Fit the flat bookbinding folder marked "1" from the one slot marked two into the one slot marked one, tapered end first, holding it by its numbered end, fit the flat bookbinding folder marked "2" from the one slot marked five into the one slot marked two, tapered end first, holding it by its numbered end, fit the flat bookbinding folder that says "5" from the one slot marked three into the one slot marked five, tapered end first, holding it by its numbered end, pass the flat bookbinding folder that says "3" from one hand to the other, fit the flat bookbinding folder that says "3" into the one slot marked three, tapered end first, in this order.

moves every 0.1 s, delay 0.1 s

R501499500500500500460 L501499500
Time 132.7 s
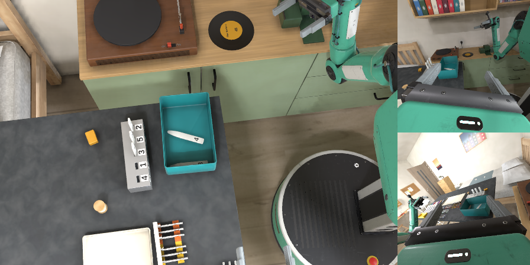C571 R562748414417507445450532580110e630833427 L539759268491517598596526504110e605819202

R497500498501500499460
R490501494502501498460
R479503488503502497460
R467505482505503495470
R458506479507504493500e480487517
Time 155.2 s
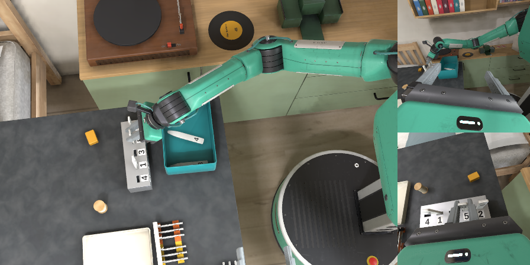C571 R447806354432573490486501599019e557788414 L540759267491517598596526504110e605819202

R502502501 L496504509496504502460
R505497501 L492508516492506504460
R510489502500500500506 L490511522489508506460
R518479504 L489514525488510507470
R526473505500499500500 L487515526487511507500
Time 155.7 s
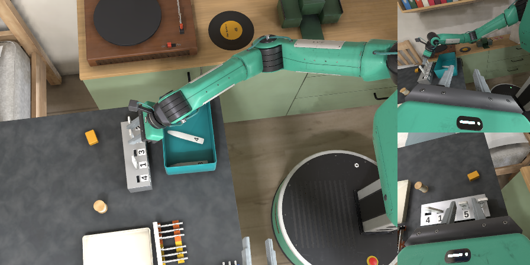C571 R449805354433573490486501599038e557788415 L536763274499527596595531492038e598815203

R531468507500495501500 L487514526487510507500
R535467509499491503500 L486514526487510507500
R538466510497487504500 L486515526486511507500
R540465511496484504500 L486515525486510507500e471479511
R541465512496483505500 L486514524487510507500e473475506
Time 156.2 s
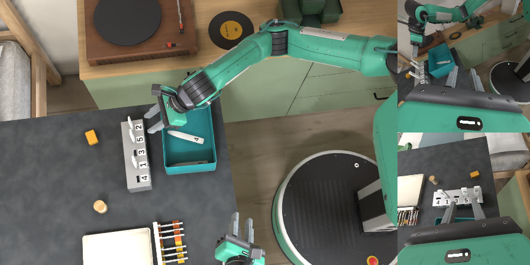C571 R466788358432570480473502596038e564786430 L528772289514551585585538464030e581806210

R543465511497482505500 L486514524487510507500e473470505
R543465511497482505500 L486514524487510507500e473470507
R543465511496482505500 L485514523487510507500e473473514
R543465511496481505500 L485514523487511507500e474471516
R543465511496481505500 L485514524487511507500e475471519
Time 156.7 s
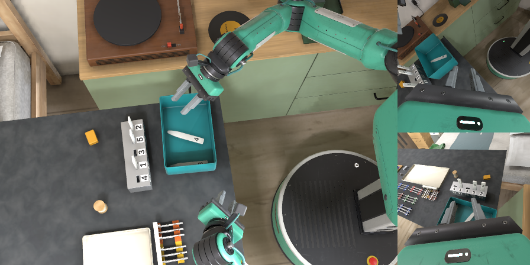C571 R489770364436562454444504583038e578782449 L520781302521572566570536438030e566792215

R544465511496482505500 L485514523487510508500e477473522
R544465511496482505500 L485514523487510508500e478470522
R543466510497482505500e521493517 L484513522487510507500e479471527
R539469510497483504500 L484513522487510507500e481476532
R529476507497487503500 L484513523487511507500e482472533
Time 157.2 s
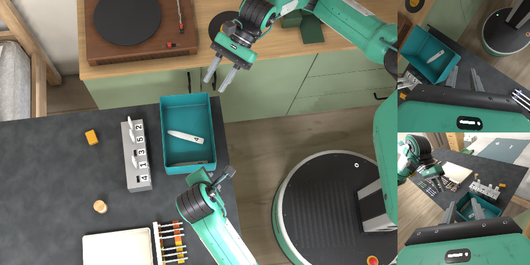C571 R513752370451553431419501559038e592776463 L511789316521589541550526417030e554775227

R519484504498492502500 L483513522487511507500e484471534
R510492501499496501500 L483512521487510508500
L484512521487510508500
L484512522487511507500
L483512523487511507500
